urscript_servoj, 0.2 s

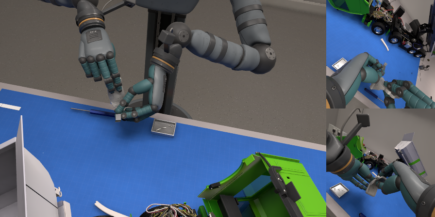R joints 76 54 -75 128 -149 53 -107, 485 -45 150, 39 37 -85, 83 25 49, 0, tips 15 38 123, 24 53 126, 7 53 125, -10 43 56, -22 42 51. L joints 55 28 -58 115 28 -78 146, 517 -24 107, 41 -82 -41, -65 -57 49, 0, tips 19 -48 121, 21 -58 127, 4 -53 126, -13 -49 123, -27 -49 110. Torso joints 677. Camera 1037 115 747, -65 -5 -76, -18 98 9
servoj([1.3311, 0.9393, -1.3169, 2.2370, -2.5967, 0.9170, -1.8612]) # right
rq_move(255) # right
set_thumb([0.015, 0.038, 0.123]) # right
set_index([0.024, 0.053, 0.126]) # right
set_middle([0.007, 0.053, 0.125]) # right
set_ring([-0.010, 0.043, 0.056]) # right
set_little([-0.022, 0.042, 0.051]) # right
servoj([0.9619, 0.4887, -1.0055, 2.0009, 0.4966, -1.3567, 2.5521]) # left
rq_move(255) # left
set_thumb([0.019, -0.048, 0.121]) # left
set_index([0.021, -0.058, 0.127]) # left
set_middle([0.004, -0.053, 0.126]) # left
set_ring([-0.013, -0.049, 0.123]) # left
set_little([-0.027, -0.049, 0.110]) # left
set_torso([0.677])

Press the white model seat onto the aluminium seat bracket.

servoj([1.3661, 0.8699, -1.3242, 2.2427, -2.6078, 1.0608, -1.8413]) # right
set_thumb([0.023, 0.082, 0.094]) # right
set_index([0.017, 0.028, 0.112]) # right
set_middle([0.005, 0.031, 0.110]) # right
rq_move(254) # left
set_thumb([0.019, -0.074, 0.105]) # left
set_index([0.020, -0.033, 0.115]) # left
set_middle([0.005, -0.043, 0.120]) # left
set_ring([-0.013, -0.046, 0.121]) # left
set_little([-0.028, -0.050, 0.110]) # left
